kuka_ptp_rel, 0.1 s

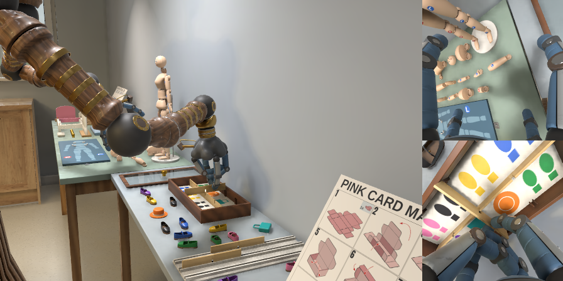R joints 26 42 -75 87 36 -92 45, 700 -38 57, 13 1 -99, 99 8 13, 0, tips 0 35 115, 9 -1 177, 0 -8 139, -9 -1 177. L joints 107 69 -129 144 8 -81 165, 447 467 180, 52 35 -78, 45 -89 -10, 195, tips 0 110 179, 110 0 179, 0 -110 179, -110 0 179. Torso joints 460. Base. Camera 278 -1301 500, 30 93 -21, 95 -31 0

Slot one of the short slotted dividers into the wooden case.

R: PTP_REL {A1 -0.17, A2 0.10, A3 0.13, A4 -0.27, A5 0.23, A6 -0.14, A7 -0.09}
